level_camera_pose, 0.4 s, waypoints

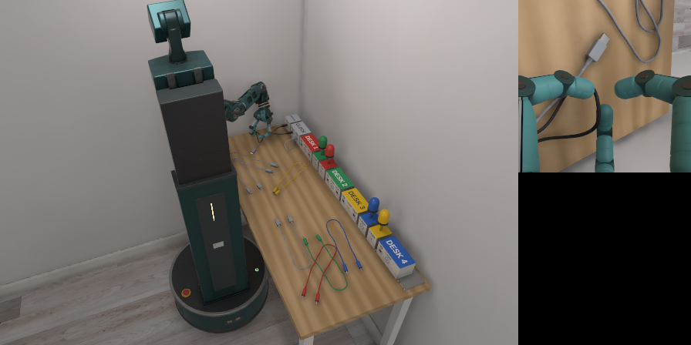R -68 1225 1644, -39 82 -42, -91 -29 28, 24, tips 0 -20 136, 17 10 136, -17 10 136. Base. Camera 1287, -3 67 74, 100 4 0
R483806661461582458409471528024t500500500i500500500m500500500 B500500500

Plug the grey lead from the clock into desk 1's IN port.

R480813650471580448405470507029t500498500i503502500m498501500
